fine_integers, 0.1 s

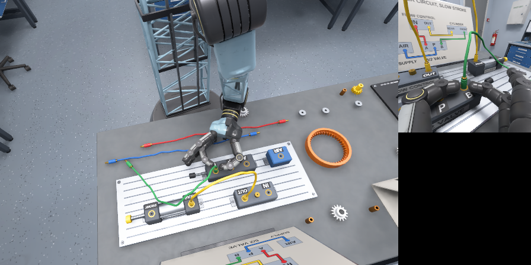R 659 -124 68, 76 -61 -20, -63 -78 0, 15, tips 0 -21 158, 30 100 174, 0 17 161, -30 100 174. Base. Camera 906 -273 781, -48 18 -86, 37 93 -2
65863,-12422,6782,20313,-7157,16578,1490,0,-2070,15823,3034,9992,17419,0,1750,16090,-3034,9955,17404,0,0,0

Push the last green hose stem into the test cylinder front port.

64716,-11518,7545,20301,-7153,16584,2526,0,-2580,15768,3034,11622,16400,0,2356,15992,-3034,11630,16337,-2,0,-2
